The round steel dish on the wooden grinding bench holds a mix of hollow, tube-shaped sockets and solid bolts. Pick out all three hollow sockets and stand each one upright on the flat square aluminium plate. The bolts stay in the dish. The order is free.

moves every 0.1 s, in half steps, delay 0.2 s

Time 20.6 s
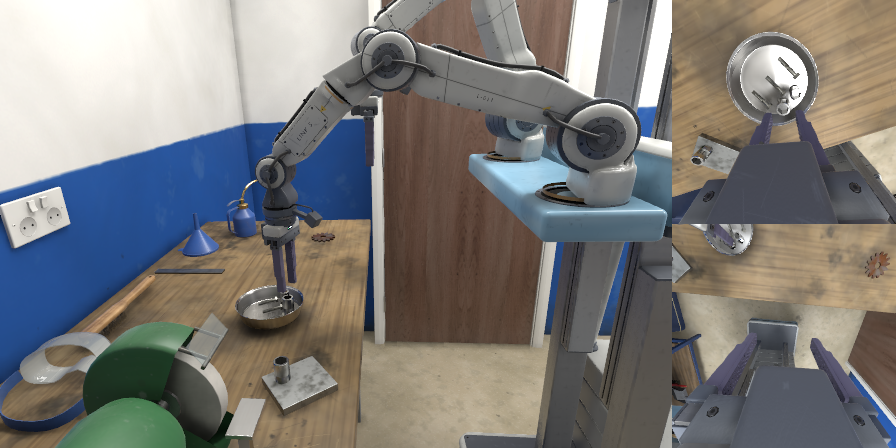C519 R521544483500600500510500599080e584445494 L472602442500600500540500592034e527492427

L500544500
L500558500
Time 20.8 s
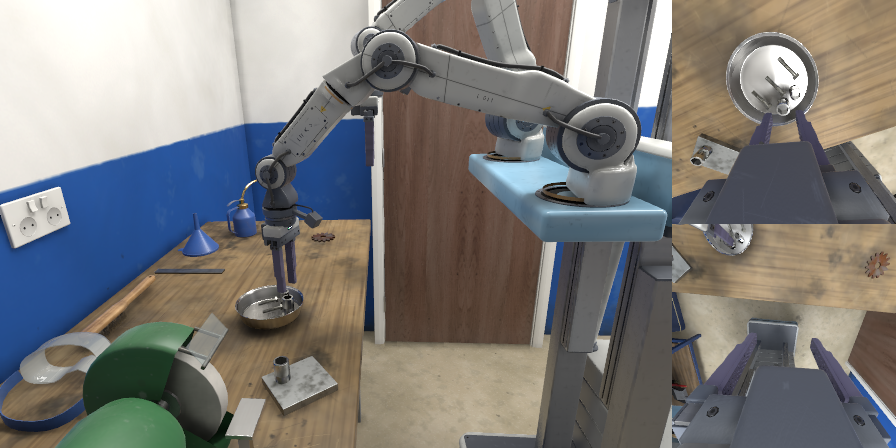C519 R521544483500600500510500599080e584445494 L472602442500600500540500591034e527492427

L497552499
L500536500
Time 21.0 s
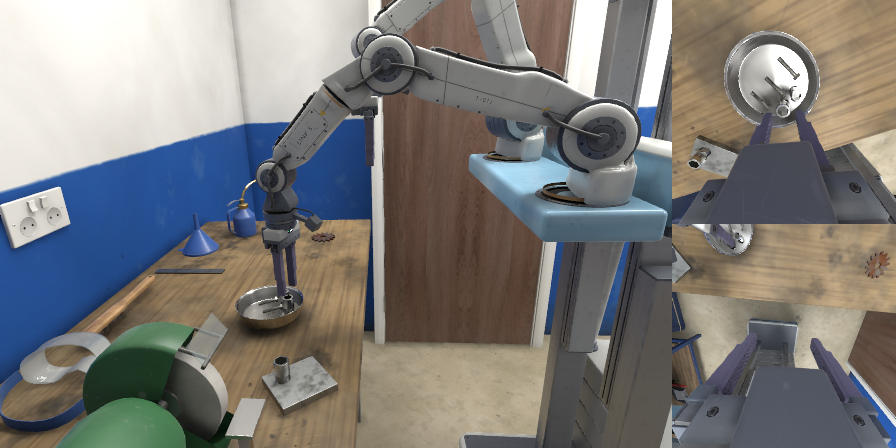C519 R521544483500600500510500599080e584445494 L472605442500600500540500591034e526495427

hold
L500506500
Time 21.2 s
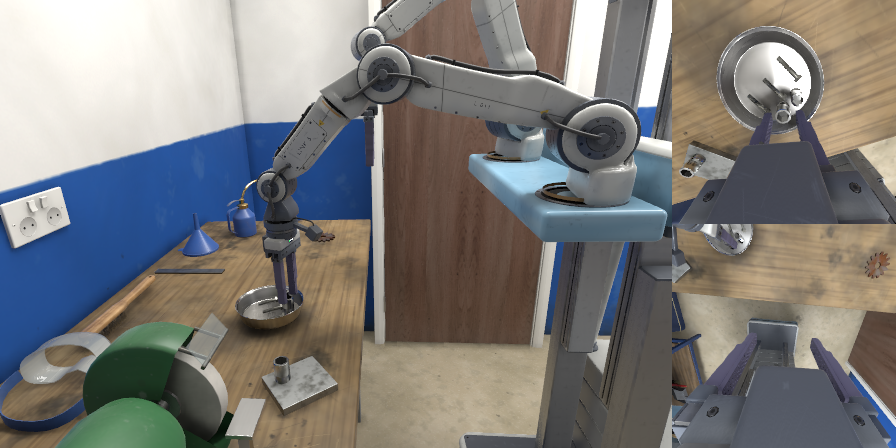C519 R521544483500600500510500599080e584445494 L472610442500600500540500591034e525498427

L500502500498500501466
hold
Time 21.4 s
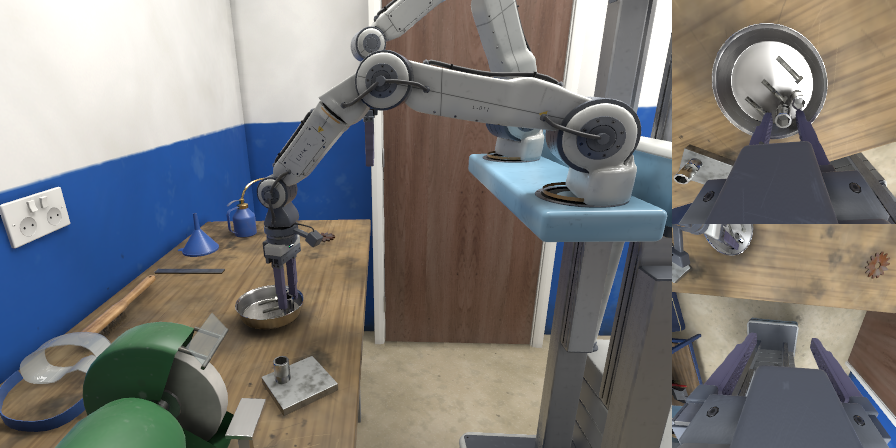C519 R521544483500600500510500599080e584445494 L471612442500600500540500591034e524500427

hold
hold
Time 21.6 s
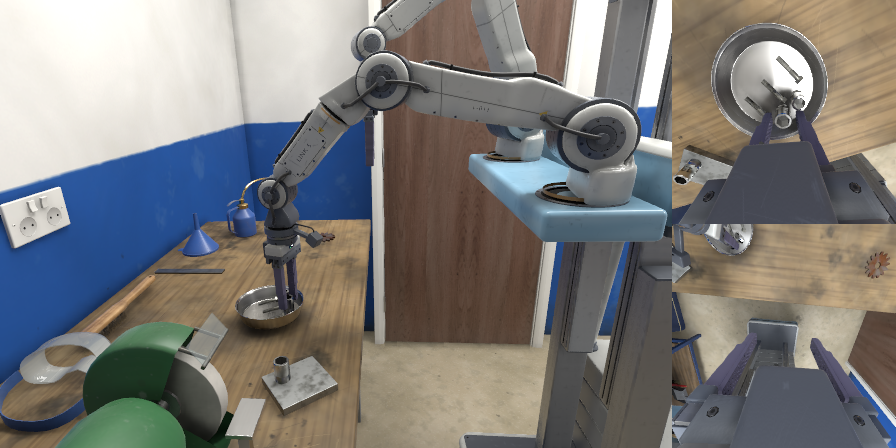C519 R521544483500600500510500599080e584445494 L471612442500600500540500591033e524500427

hold
hold
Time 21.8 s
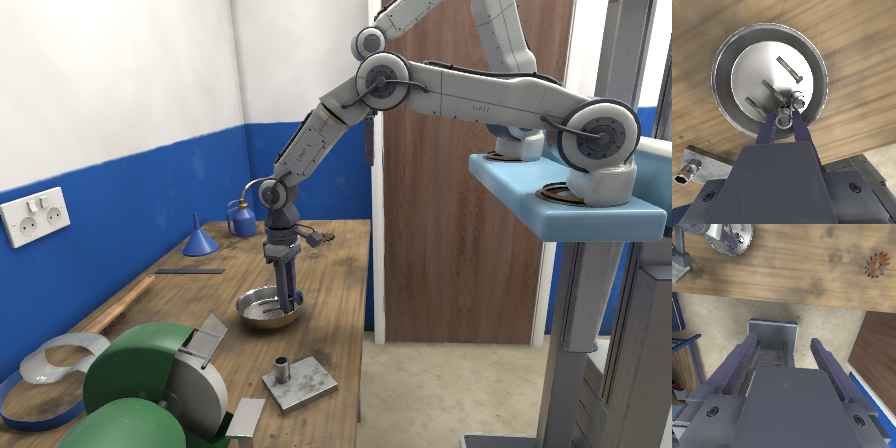C519 R521544483500600500510500599080e584445494 L471613442500600500540501591023e524500428

L500472500
L501442497
L502410485500498500500
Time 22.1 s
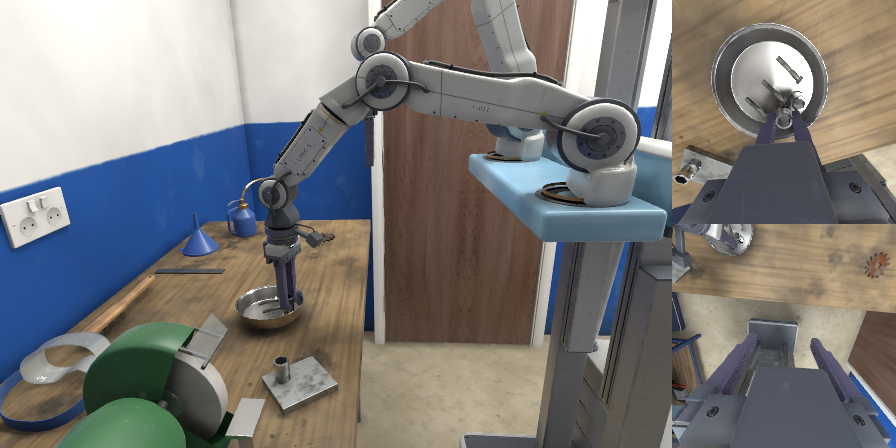C519 R521544483500600500510500599080e584445494 L471612442500600499540501591023e524500428

L507398462502496499500
L512414429502492499500
